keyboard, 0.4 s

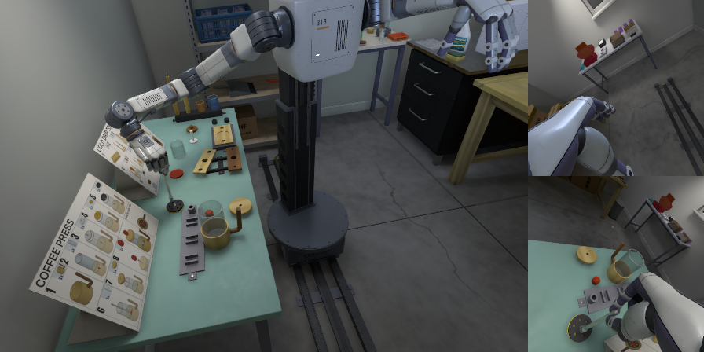R -389 603 809, 0 100 0, 82 0 -57, 0, tips 15 37 124, 16 56 126, 6 45 63, -10 43 56, -22 42 51. L 400 232 637, 0 100 0, -43 0 90, 96, tips 15 12 123, 21 -106 124, 4 -106 125, -13 -107 122, -28 -104 102. Base. Camera 776, -5 63 78, 100 8 0

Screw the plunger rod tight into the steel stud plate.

R> d4 f10 s3
